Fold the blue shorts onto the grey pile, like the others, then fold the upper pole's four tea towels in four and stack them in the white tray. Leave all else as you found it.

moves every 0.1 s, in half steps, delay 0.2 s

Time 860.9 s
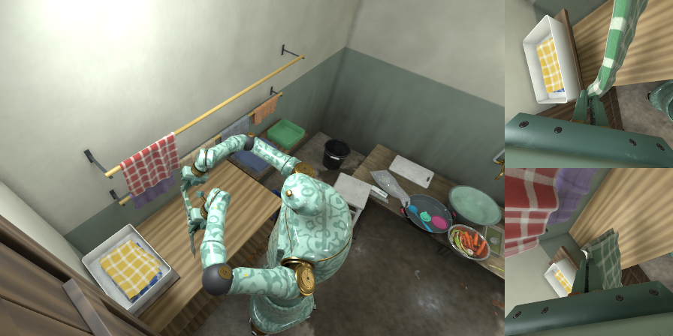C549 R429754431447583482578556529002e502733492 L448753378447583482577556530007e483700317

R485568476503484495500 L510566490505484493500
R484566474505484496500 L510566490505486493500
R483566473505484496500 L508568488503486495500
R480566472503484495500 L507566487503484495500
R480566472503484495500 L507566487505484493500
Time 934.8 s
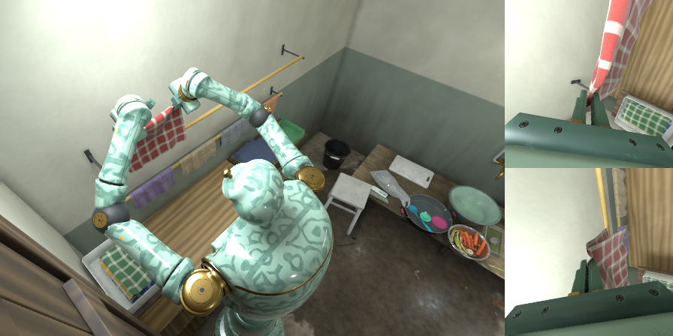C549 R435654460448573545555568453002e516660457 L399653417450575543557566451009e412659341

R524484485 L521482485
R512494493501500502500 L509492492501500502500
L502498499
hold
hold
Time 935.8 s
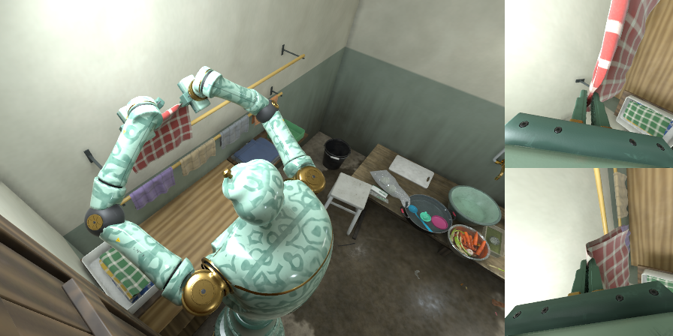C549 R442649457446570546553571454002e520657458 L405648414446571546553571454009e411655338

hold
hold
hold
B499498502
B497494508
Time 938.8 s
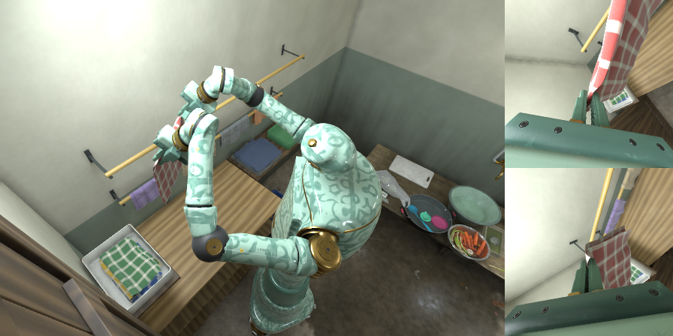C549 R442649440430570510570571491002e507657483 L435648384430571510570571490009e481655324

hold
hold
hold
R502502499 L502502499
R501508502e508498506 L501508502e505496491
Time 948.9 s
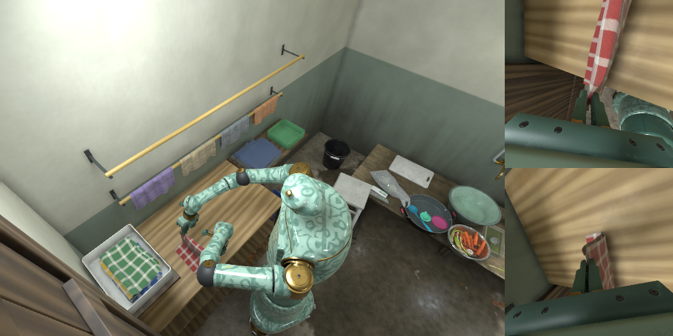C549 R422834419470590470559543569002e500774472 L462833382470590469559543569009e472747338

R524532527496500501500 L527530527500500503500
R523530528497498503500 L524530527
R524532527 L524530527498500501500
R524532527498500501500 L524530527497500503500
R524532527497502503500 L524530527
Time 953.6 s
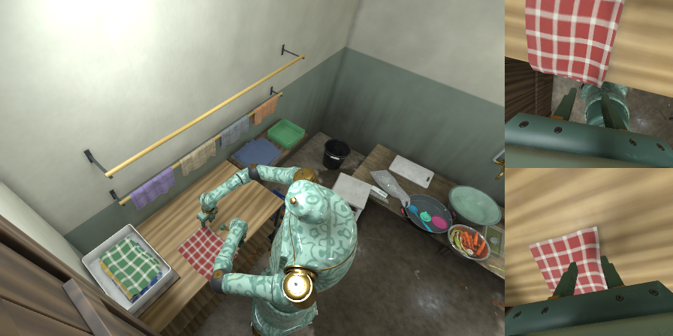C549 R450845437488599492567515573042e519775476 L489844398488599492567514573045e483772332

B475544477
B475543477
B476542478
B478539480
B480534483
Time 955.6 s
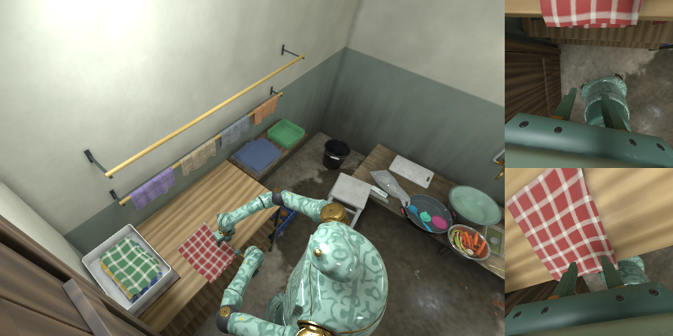C549 R473845411486599494577514562045e545775442 L506844367487599494577514563045e490772304

R533500493496524511500 L488504489496524511500
R539500491494530512503 L483504485494530515504
R542500489493532513500 L480506485494532515500
R540500488493532513500 L480508488494532515500
R535502487493532513500 L480508488493534516500
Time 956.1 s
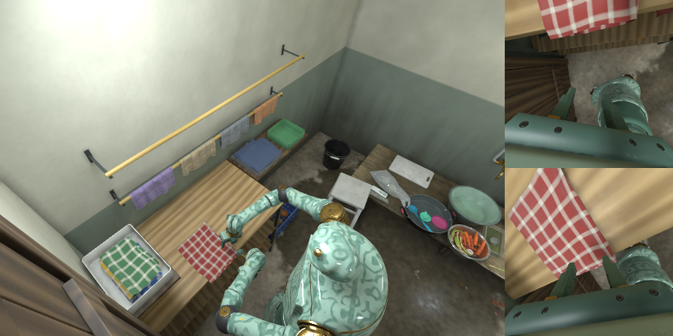C549 R481845409475597494587526543048e555777449 L502845364475597494587525543049e490771303

R533502486493532513504 L480508488493534516504
R531500488493534516500 L478508489494532515500
R530500486494534515500 L480510491494532515500
R526502484493532513500 L480510491494532515500
R521502485494532515505 L480510491494532515504
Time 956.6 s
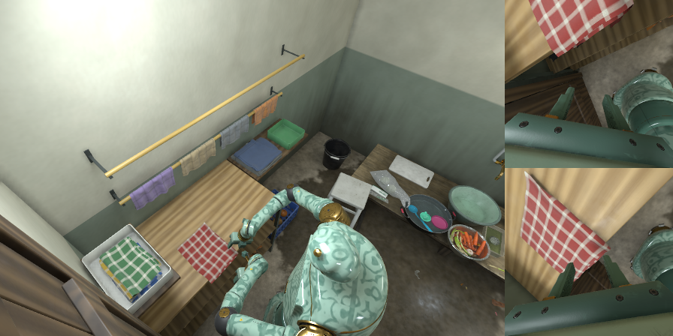C549 R490845405460592498591540513052e566781452 L496848361460592498591540513053e489772302

R520504486498528520500 L477510493498530520500
R519506485503526523500 L476512496503526526500
R516508482506524526500 L476512496507522528500
R515510480508524529504 L475512497509522526505
R514514479508522529500 L473514499509522526500
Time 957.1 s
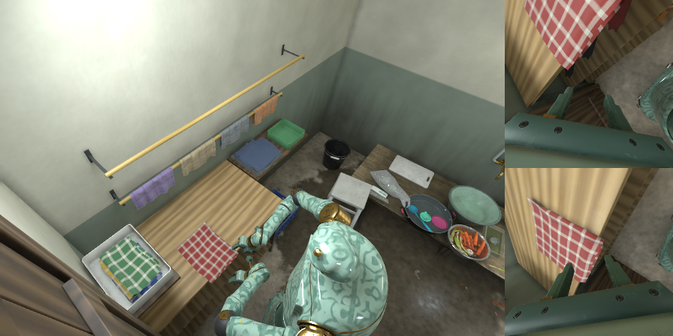C549 R495847401444582510582557490057e573790449 L490851360443582510581558490057e489773299

R514518479508522529500 L473514499508522529500
R510520481510524528500 L473514501508522529500e506520485
R510522481510524528505 L471516503510524528504e509526477
R507524484508522529500 L473516504510524528500e513530474
R504526486508522529500 L474516506510522528500e515532477
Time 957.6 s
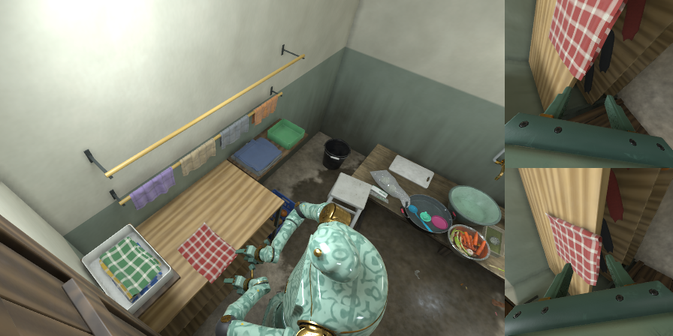C549 R498852396428563530560577480066e580803436 L482855360428563529560578480066e490778295

R501526492510522528500 L476518509510522528500e518534480
R497526497511522527500 L476520512511522527500e520534484
R494528499514520527500 L477520513514520527500e524538488
R490530503519518526500 L476522515520518528503e532542495
R485534507519518526500 L475524517521516526500e540544501
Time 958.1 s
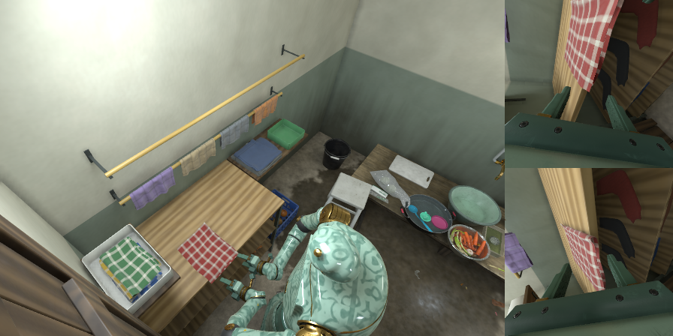C549 R498859394423539550533592479066e581812420 L475860363422539549533592479066e496787290

R484534508519516526500 L477526519519516526500e543544509
R485528507516512520500 L481522515514514520500e540540511
R489520506510508512500 L486514511510510512500e532528510
R494510505505506506500 L494506505506504508500
R500504503501502502500 L498502501
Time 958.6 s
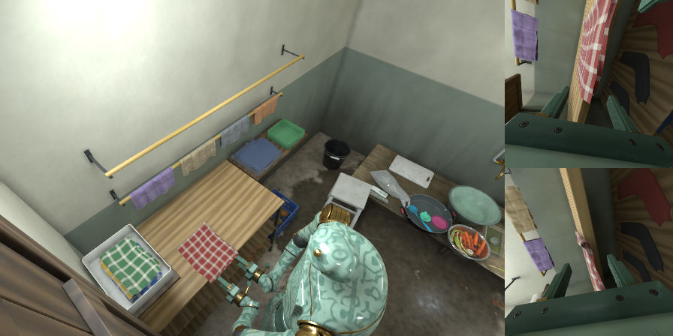C549 R494867396424514563511599491066e575815403 L470866367425515564511599490069e506798292

hold
hold
hold
R498500501 L498500501
R497500503 L495500504500500500497
R494500505 L495500507e503504497
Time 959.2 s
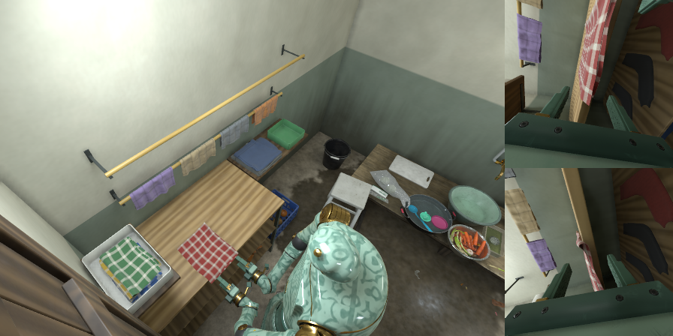C549 R494867396424514564510599491066e575815401 L470866367424513564510599491069e507799293

R492498506 L494500508e503504497
R492498506 L492500506500500497500e504502499
R494500505 L492498509e504502502
R493500504499500498497 L494500508e504504502
R494500505 L494500508500500500497e504504502
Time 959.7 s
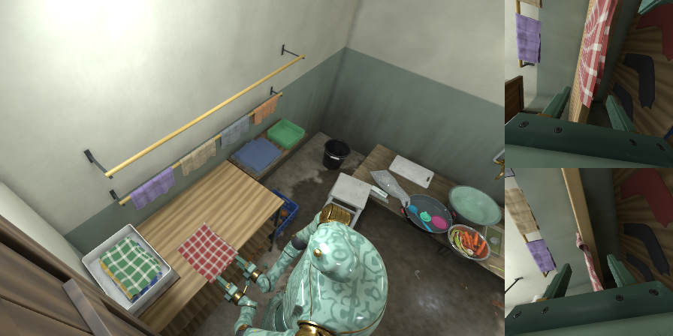C549 R492867398424513564510599491066e573814402 L468866369425514564511599491066e508799293

R492500506 L491498508
R492500506 L492500506
R492498506 L492500506
R492498506 L494500508
R492500506 L492498509
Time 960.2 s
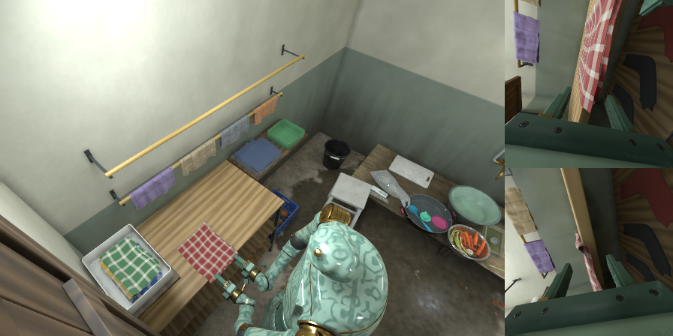C549 R490867399425514564511599491063e572814403 L465866371425514564511599491063e509800295

R492500506500500500497 L491498508500500500497
R492500506 L491498508500500500497
R492500506 L492500506
R492498506 L492500506
R492498506 L492500506
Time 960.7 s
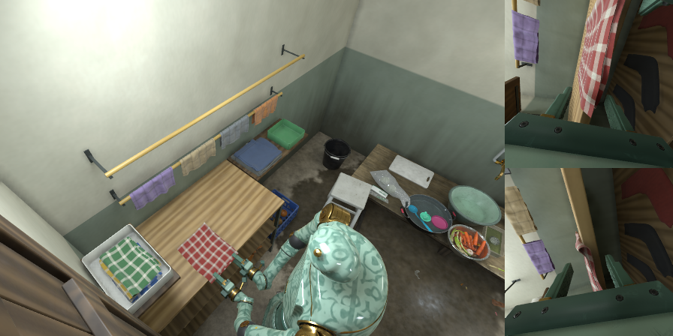C549 R488867401425514564511599491060e570813403 L463866373425514564511599491060e510800297

R494500508 L494498508
R494500505 L495498504
L497500503
hold
L502500499
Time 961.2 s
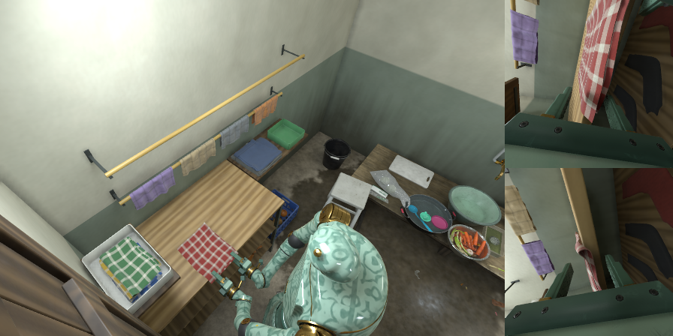C549 R486867403425514564511599491060e569813403 L461866375425514564511599491060e510800299

hold
R501500502500500500486 L500498500500500500486
R503500500 L502498499
R503498497500500500485 L503498497500500500474
R503498497 L503500497
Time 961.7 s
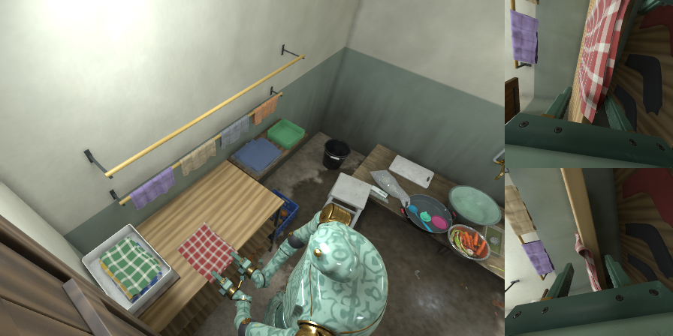C549 R486868403425514564511599491046e569813403 L461866375425514564511599491046e510800299

R503498497500500500486 L503500497500500500486
R503498497 L505498496
R505498496 L503498495
hold
R502500499
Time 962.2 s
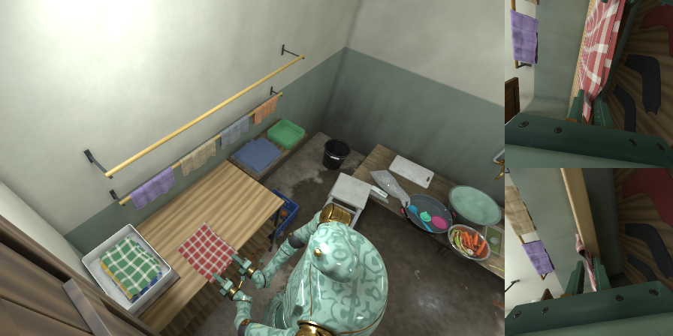C549 R487867402425515564511599491018e570813403 L462866374425514564511599491018e510799297

R500500500500500500482 L501498502500500500482
hold
hold
hold
hold
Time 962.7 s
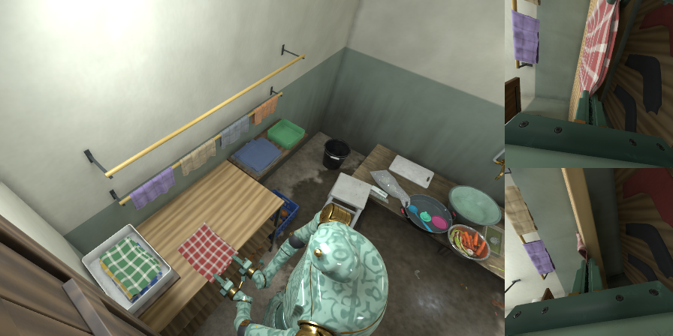C549 R487867402425514564511599491003e570813403 L462866374425514564511599491003e510799297

hold
R502502499
R500494500e506494498 L502496499e505498493
R500484500e511486491 L502484499e511492486
R502472499e513474487 L500470500e517484486
R502462499e513466487 L502462499e520474489
R500454500e514460489 L502454499e515466490
R503448500e515460493 L502448499e510462484
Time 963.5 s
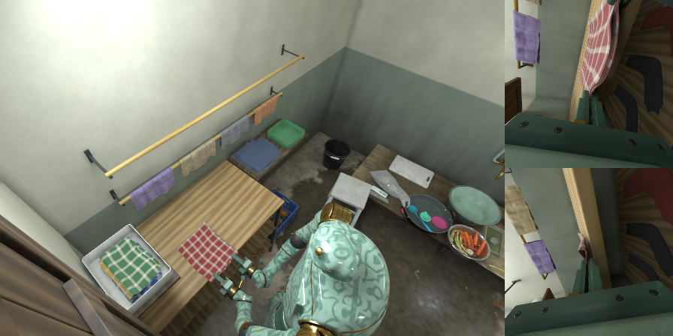C549 R487861402425515564511599491003e573808401 L462860374425514564511599491003e512796294

R502446499500500503500e515460496 L500446500e507462484
R500452500e509460492 L500452500e511464491
R500456500e508460491 L501456502e512464498
R500458500e506460492 L503458500e512462498
R502460499e504460492 L502460499e511462501
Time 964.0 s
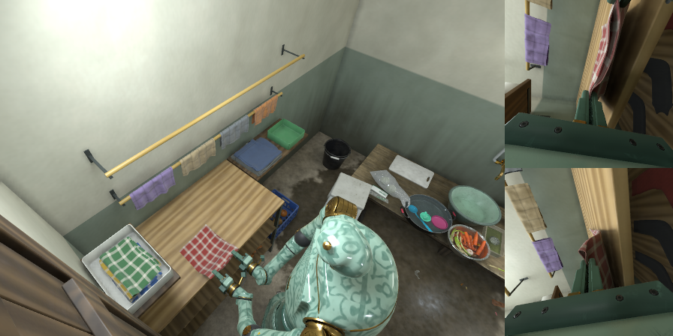C549 R487849402425514564510599491003e576797399 L462848374424514564511599491003e515786291

R502460499e505458493 L502458499e510462500
R500458500e506460495 L500458500e510462497
R501458502e506460495 L500460500e510464500
R500460500e504460492 L500462500e510464502
R500460500e505460493 L503458500e509462498
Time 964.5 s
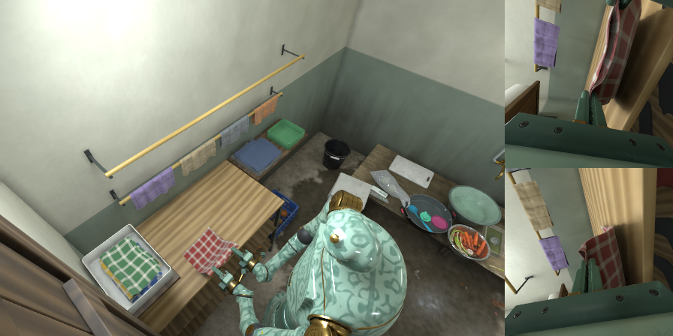C549 R487837402425514564510599491003e577786398 L462836374425514564511599491003e518776291

R502462499e505460493 L502460499e510462500
R502460499e505460493 L500460497e508462501
R500458500e503460495 L500458500e508462501
R500456500e505460496 L500458500e506462498
R500458500e503460495 L503460500e507462499
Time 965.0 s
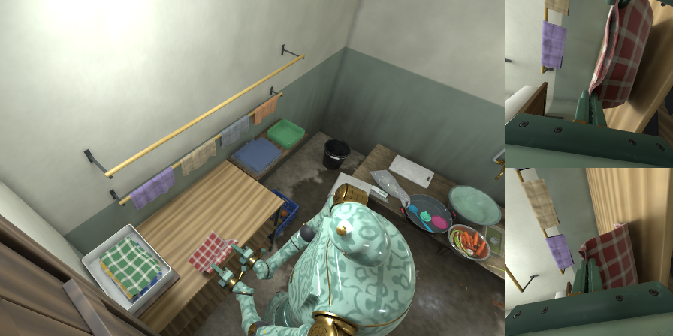C549 R487826402424514564510599491003e578775396 L462825374425514564511599491003e520765291

R500460500e505460493 L502460499e508462501
R503460500e505460493 L500458500e507462499
R502460499e505460493 L500458500e507462499
R500460500e504460492 L502462499e510464502
R500466500e498460488 L502468499e512464508
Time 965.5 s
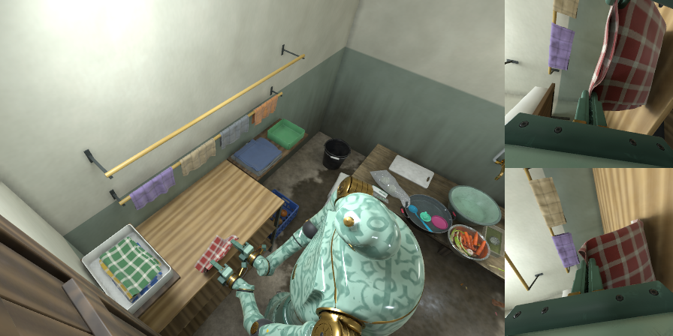C549 R487816402424514564511599491003e580765394 L462815374425514564511599491003e522755291

R500476500e497464487 L500476500e513470513
R500486500e500480490 L500486500e512484508
hold
hold
L500498500
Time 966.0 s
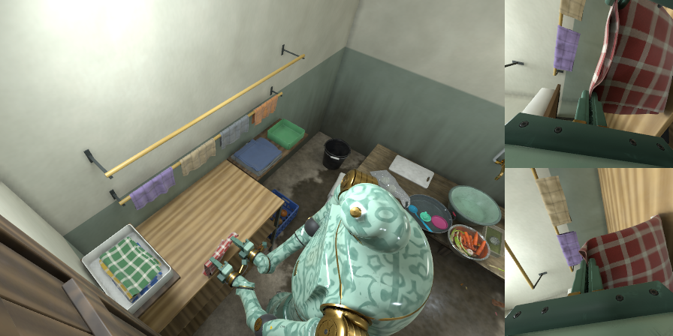C549 R487810402424514564511599491003e579757391 L462809374425514564511599491003e525749293

hold
hold
hold
Le491494502
Le482488507
Le478484511
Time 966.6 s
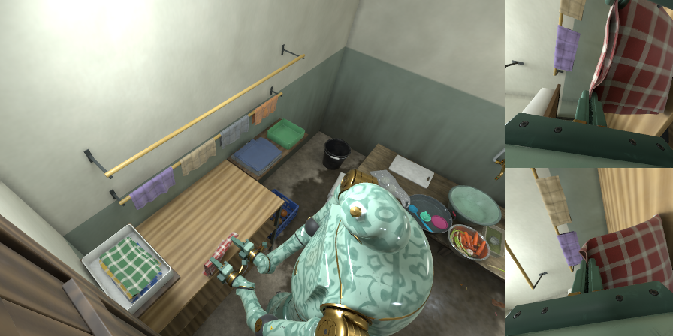C549 R487810402424514564510599491003e579758392 L462809374425514564511599491003e524749293

Le479482512
Le480482514
Le481482515
L498498501e483482517
R497492503497498497500 L497492503497496497500e477480506
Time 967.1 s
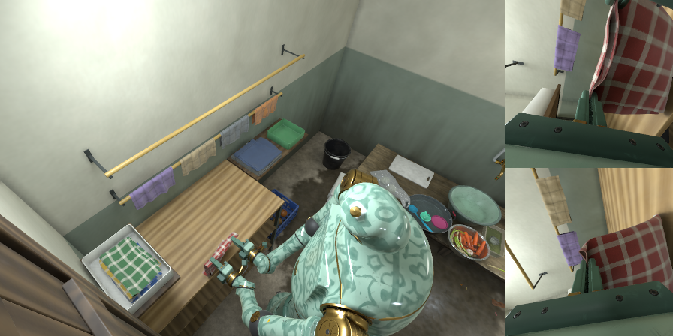C549 R487810402424514564510599491003e579758392 L462809374425514564511599491003e518744296

R491482508494494489500 L494482502494494492500e463476486
R483468514490490485500 L493470504490490485500e453468471
R477456519486486480500 L491458505485488479500
R472452520484484477500 L492452506484486477500
R474456519483484475500 L495456507483484475500
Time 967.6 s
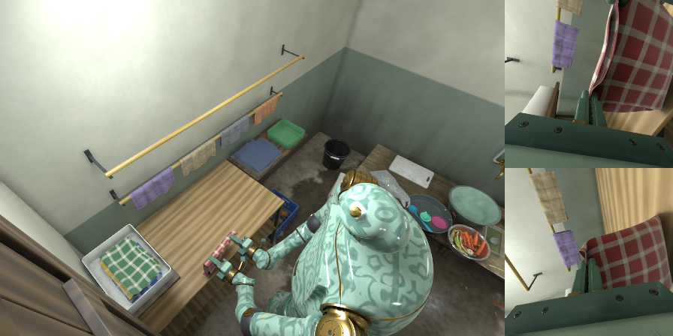C549 R483804405423527558522596485003e585758401 L461803374422527557522596485003e508737292

R475462517485482476500 L497462505485484476500
R477468519490480475500 L501468504488482476500
R480474519493478475500 L505474506490480475500
R482478520493478475500 L509478508491478474500e492482522
R485480520491478474500 L512480511491478474500
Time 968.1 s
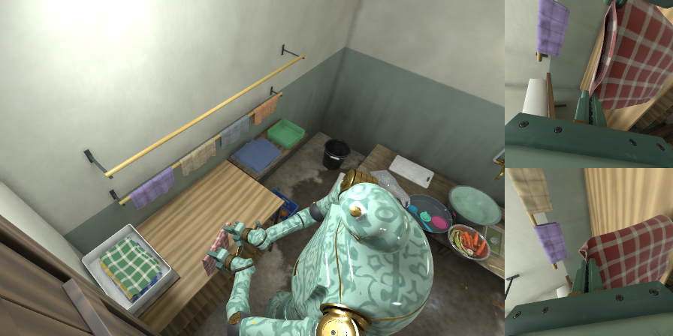C549 R477795409424549542544587479002e584755415 L460794375423548542544587479003e502730291

R486480521491478474500 L516480513491478474500
R490478519491478474500 L519478513491478474500
R492476519491480474500 L519474513493480475500
R492468519493478475500 L521468514494478477500
R492460519497476477500 L523458515497476477500
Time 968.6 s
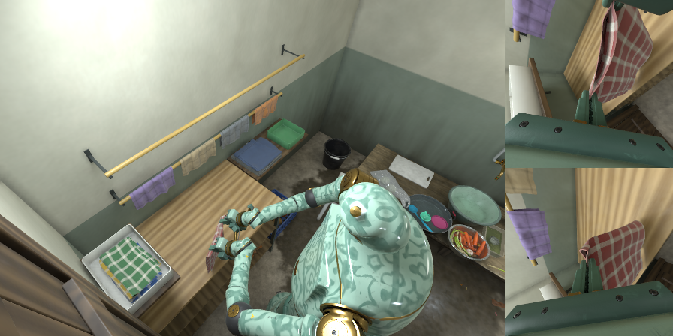C549 R473789415431569523567572484002e578747428 L464788379431569523567572484003e502727299

R494450518501474479500 L527448517499474477500
R494440518501472479500 L532440518501472479500
R497434518502472477500 L535434518502472480500e506482539
R498428517502472477500 L534428519502472480500
R496428514502474480500 L528426516500474482500e502470540
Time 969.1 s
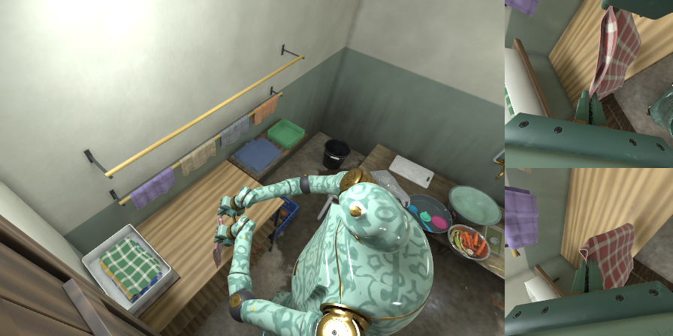C549 R471776420444582508583556501002e570736439 L471775383444583508583556501003e503724308

R496428511502478483500 L523426512500476484500e499464537
R495428507503482487500 L516428510501480489500
R492426506502488493500 L510428510501486494500
R492428506502492496500 L509428508500490497500
R494428505500492497500 L509426508500492497500
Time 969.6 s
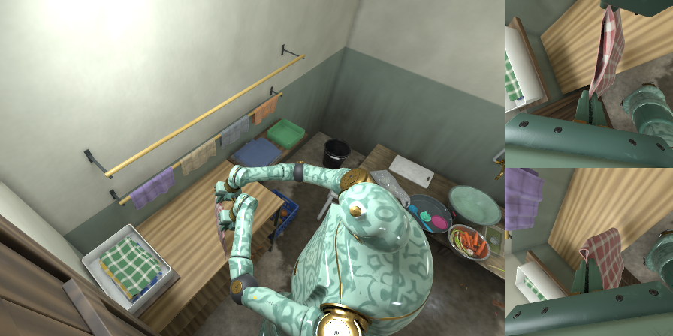C549 R470757423456590499588543520002e561724444 L477756387456590499588543520003e503716317

R494426505500492497500 L508426509502492499500e484440518
R492426506502492499500 L508428509502492499500e476420515
R492426506502492499500 L505426506500490497500e476410509
R495426504502492499500 L507426505500490497500e484410513
R495424504503492497500 L507424505500492497500e493418513
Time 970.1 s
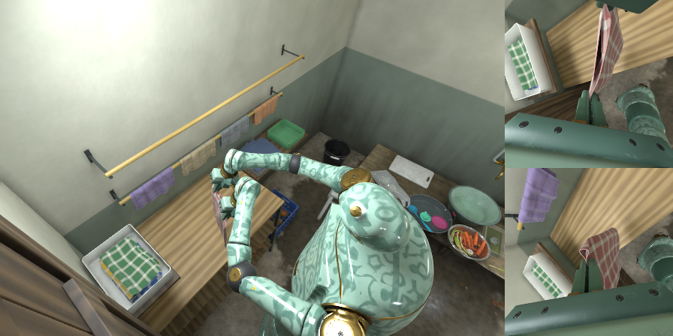C549 R468735425458591496587541528002e554713447 L480734390458591497587541528003e499699321

R495422504503492497500 L507422505500492497500e499420511
R495424504502492499500 L504422505500492497500e503424510
R495422504502492499500 L504422505502490499500
R495422504502492499500 L504422505502490499500
R495422504502492499500 L503422503502492499500e516424507
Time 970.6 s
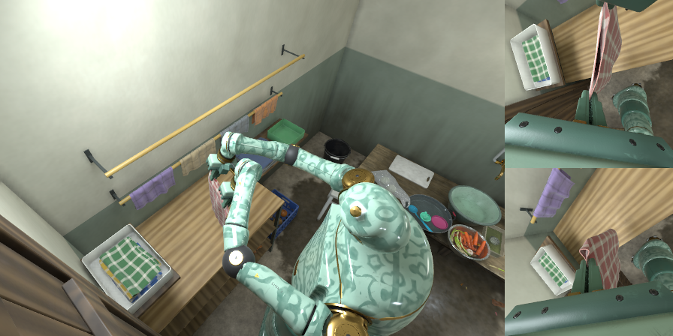C549 R467716426460591494585540534002e548700447 L481715391460591495585539534003e499678324

R497420503503492497500 L500420503502492499500e522426511
R497418500503494497500 L500418503500492497500e529438513
R497428500502494499500 L500428503500492497500e529456513
R500448500 L498446501
R500468500501496502500 L500468500
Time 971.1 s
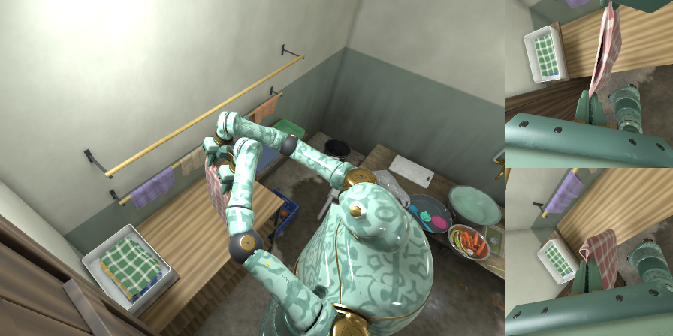C549 R466695426462592492583537541002e543684445 L481694393462592492583537541003e506661328

R500486500 L500486500501498502500
R500496497500500500500
hold
hold
hold
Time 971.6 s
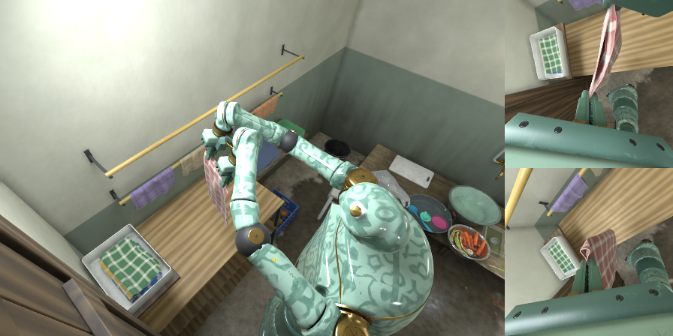C549 R465689426462592492582537543002e543681445 L481688393462592492582537543003e507659328

hold
B501500501
R500498500 B503500504
B506499508
B510499511
B513499514
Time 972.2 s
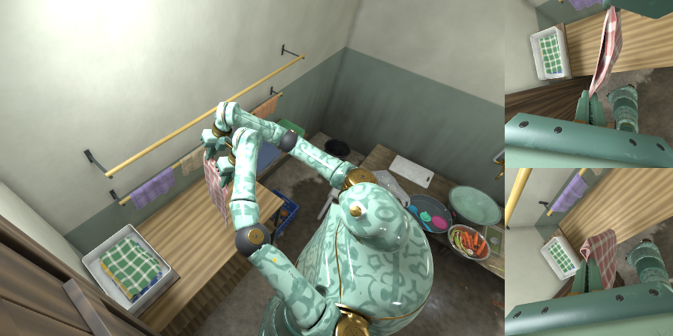C549 R464689425462592491582538543002e540681445 L480688392462592492582537544003e506659328

B514498517
B517498520
B519498523
B521498525
B523497526
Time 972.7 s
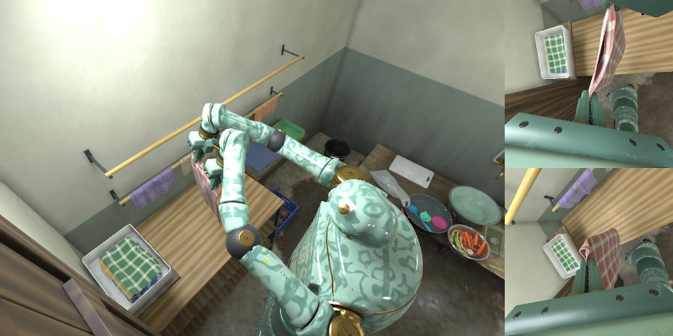C549 R451689421463592489579538548002e525681444 L469688389463592490579537549003e499659326

B524497528
B525498529
B526498530
B526497530
B525497530
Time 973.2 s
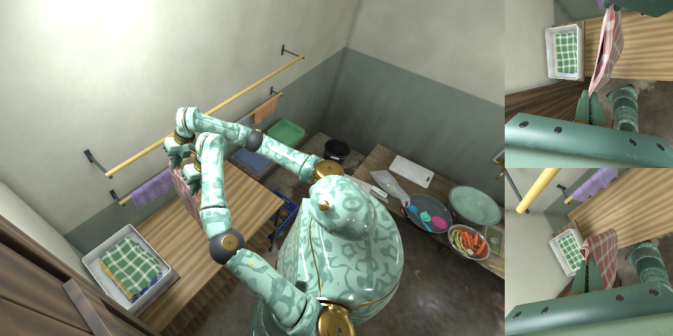C549 R431689412464592485574537556002e501681442 L452688382464592486573537557003e488659322

B525497530
B524497529
B523498527
B522498525
B520498523
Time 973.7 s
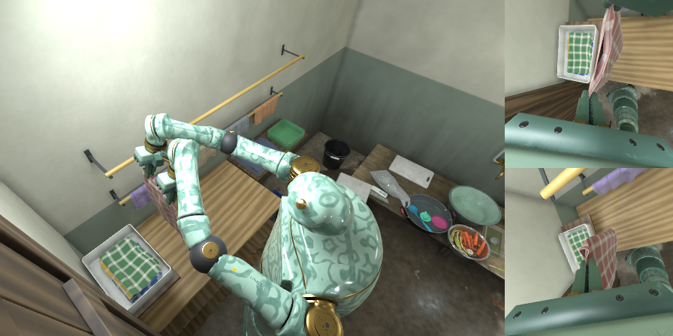C549 R410689399466592482567537564002e477681438 L435688372466592482567537565003e477659316

B518498521
B516498519
B513498516
B510499512
B508499508
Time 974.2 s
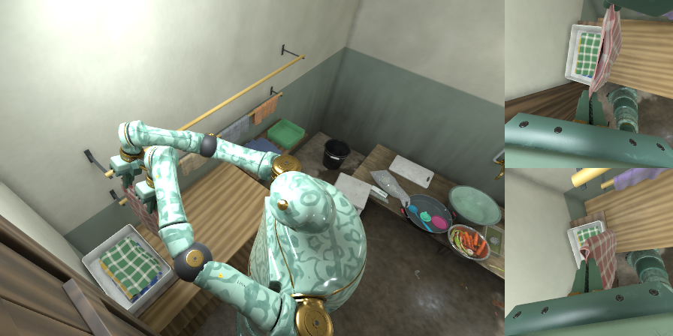C549 R396689389468592479562537569002e461681433 L423688363468592479561537570003e470659312

B505499505
hold
hold
hold
hold
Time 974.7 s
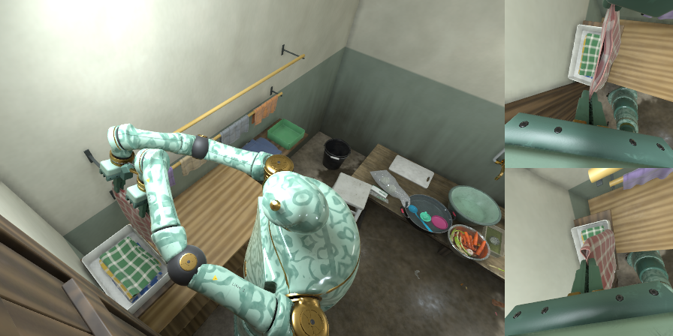C549 R393690386468592478560537571002e457681432 L420688361468592479560537571003e469659311

hold
hold
hold
hold
hold
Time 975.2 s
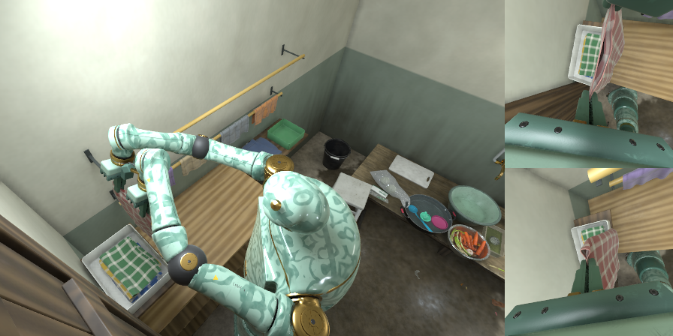C549 R393689386468592478560537571002e457681432 L420688361468592479560537571003e469659311

hold
hold
hold
hold
hold
